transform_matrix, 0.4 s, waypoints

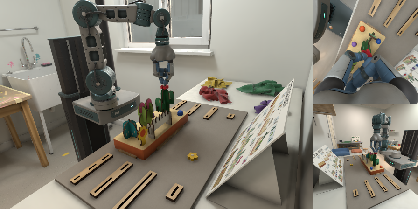R 410 95 229, 0 -1 -100, 98 -19 0, 0, tips 0 -9 157, -23 0 96, 0 8 156, 17 0 125. Base. Camera 936 -580 477, -60 70 -39, 77 63 -6
matrix: 0.191 0.982 -0.005 0.410 0.982 -0.191 -0.005 0.095 -0.006 -0.004 -1.000 0.229; gripper: 0.000; thumb: 0.000 -0.009 0.157; index: -0.023 0.000 0.096; middle: 0.000 0.008 0.156; ring: 0.017 0.000 0.125
base: 0.000 0.000 0.000

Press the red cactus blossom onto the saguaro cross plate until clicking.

matrix: 0.191 0.982 -0.005 0.410 0.982 -0.191 -0.005 0.095 -0.006 -0.004 -1.000 0.218; thumb: 0.000 -0.008 0.157; index: -0.023 0.000 0.099; middle: 0.000 0.006 0.155; ring: 0.020 0.000 0.121
